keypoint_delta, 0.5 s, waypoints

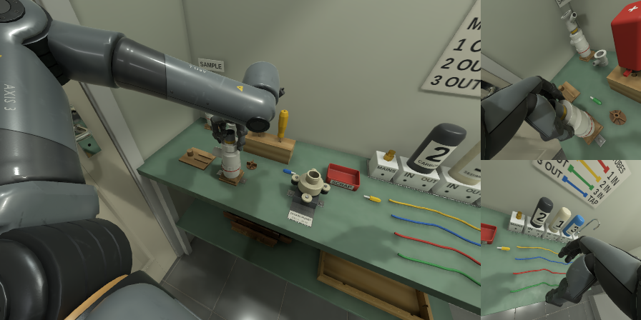R 442 251 162, 0 100 0, 85 0 52, 74, tips 17 1 123, 28 92 125, 6 92 124, -13 40 67. L -31 327 457, -2 100 0, 76 1 -65, 52, tips 17 -11 124, 26 -78 125, 6 -79 125, -13 -40 66. Base. Camera 483, 0 66 75, 100 0 0

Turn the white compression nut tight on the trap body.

R500500500504500502495500498t500500500i500500500m500499500r500500499 L501502500456498493545500504t503460490i498520496m500521494r500500495 B500500500
